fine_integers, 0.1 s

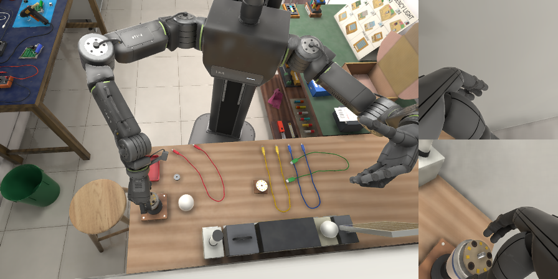R 613 -191 136, 0 0 -100, 96 28 0, 55, tips 13 5 105, 20 73 106, 5 73 105, -8 34 55, -18 33 50. L 540 237 563, 15 -98 10, -94 -11 33, 81, tips 13 10 103, 18 -89 104, 3 -89 105, -11 -90 102, -24 -88 86. Base. Camera 767 1 898, -48 -6 -88, -22 97 6
61256,-19104,13647,-18898,-25093,26,5507,1292,533,10478,1961,7329,10590,525,7270,10548,-826,3364,5529,-1790,3261,5003,54015,23656,56301,13489,-8073,11064,8060,1265,1030,10332,1775,-8899,10427,335,-8948,10526,-1057,-9013,10209,-2363,-8787,8575,0,0,0

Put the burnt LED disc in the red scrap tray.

61197,-19072,12865,-18910,-25099,9,5476,1297,524,10478,1957,7347,10589,521,7287,10550,-829,3372,5501,-1757,3269,4988,54011,23658,56302,13484,-8083,11071,8060,1265,1029,10332,1776,-8898,10428,335,-8947,10526,-1057,-9014,10208,-2363,-8786,8575,-5,0,-3
